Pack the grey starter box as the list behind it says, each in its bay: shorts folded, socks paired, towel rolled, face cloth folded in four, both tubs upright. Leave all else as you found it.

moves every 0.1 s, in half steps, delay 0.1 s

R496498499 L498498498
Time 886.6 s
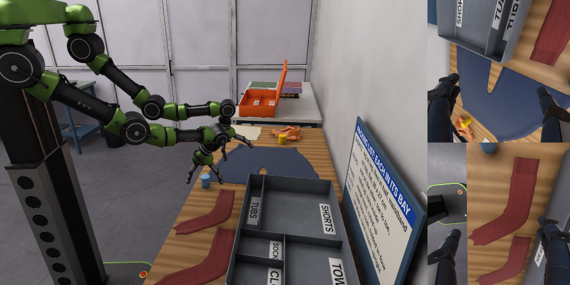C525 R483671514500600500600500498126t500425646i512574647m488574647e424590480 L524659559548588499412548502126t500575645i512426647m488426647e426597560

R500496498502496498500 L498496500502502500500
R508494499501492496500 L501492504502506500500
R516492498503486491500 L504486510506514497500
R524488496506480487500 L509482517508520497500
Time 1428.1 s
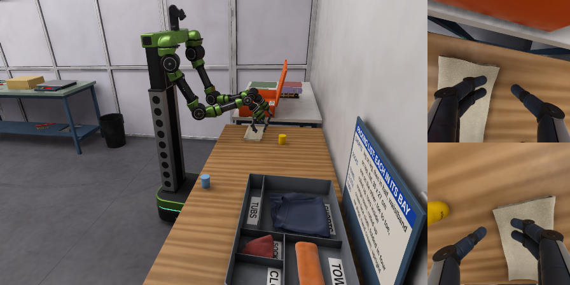C525 R576692706510599498407510535040t500471645i512528646m488528646e468652710 L592692755511599505599490486040t500529645i512472646m488472646e494653796

R498438500e506446499 L498438500e504448497
R498440500e506448499 L498440500e504448497
R498446500e504448499 L498446500e504450497
R498452500e504450499 L498450500e502450498
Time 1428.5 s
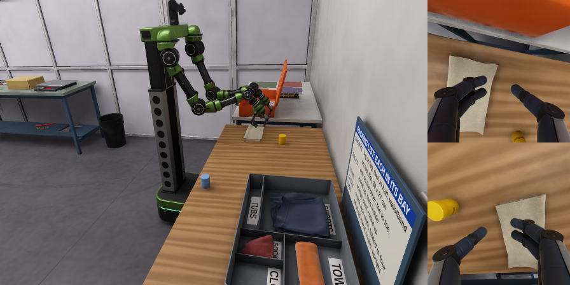C525 R576682707511599498407511535040t500471645i512528646m488528646e468643710 L592682755511599505599490486040t500529645i512472646m488472646e494644796

R498450500e504450499 L498450500e502450498
R498456500e502450500 L498456500e502450500
R496468501e500454500 L498468500e500454500
hold
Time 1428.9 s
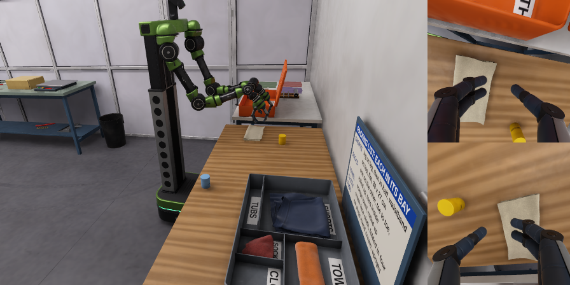C525 R576674707511599498407511535040t500471645i512528646m488528646e468634710 L592674755511599505599490486040t500529645i512472646m488472646e494636796

hold
hold
R500496500
hold
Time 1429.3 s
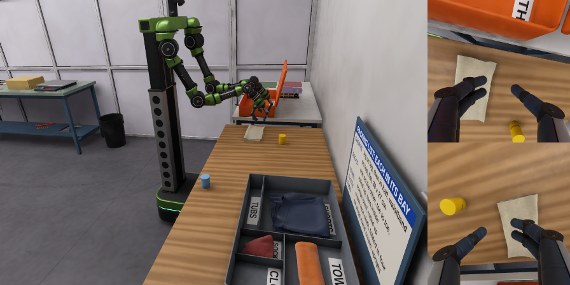C525 R575673707510599498407510535040t500471645i512528646m488528646e468633710 L592673755511599505599490486040t500529645i512472646m488472646e494634796

hold
B500498501
B503491506
B506480512
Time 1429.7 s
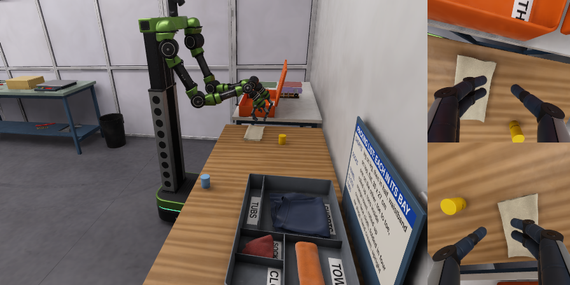C525 R576673707510599498407511535040t500471645i512528646m488528646e468633709 L592673755511599505599490486040t500529645i512472646m488472646e493634795

B510469518
B513459524
B515451529
L497498494 B517445533
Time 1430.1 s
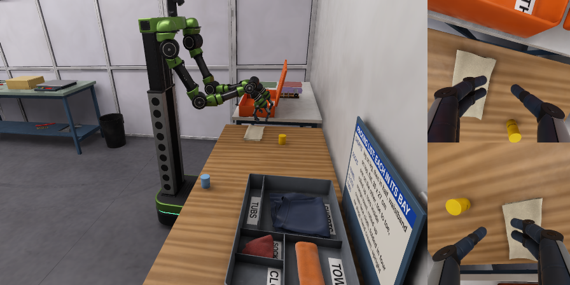C525 R579673700511599498405511529040t500471645i512528646m488528646e472633694 L592673749511599506599490493040t500529645i512472646m488472646e492634781

B519441536
B520439537
B520439536
B519441535
